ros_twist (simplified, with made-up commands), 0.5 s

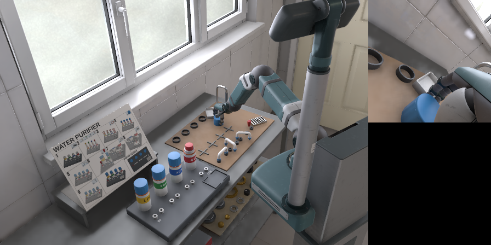R 773 -114 42, 20 -4 -98, 96 -17 20, 49, tips 15 15 124, 21 80 125, 4 79 125. Base. Camera -571 822 1166, 72 -39 -57, -51 -86 -6

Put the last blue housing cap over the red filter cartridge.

twist: {linear: {x: -0.020, y: 0.026, z: 0.057}, angular: {x: 0.00, y: 0.00, z: 0.02}}
gripper: {position: 0.034}
thumb: {thumb_x: -0.001, thumb_y: 0.002, thumb_z: 0.000}
index: {index_x: 0.000, index_y: 0.000, index_z: 0.000}
middle: {middle_x: 0.000, middle_y: -0.002, middle_z: -0.001}
cmd_vel: {linear: {x: 0.000, y: 0.000}, angular: {z: 0.000}}
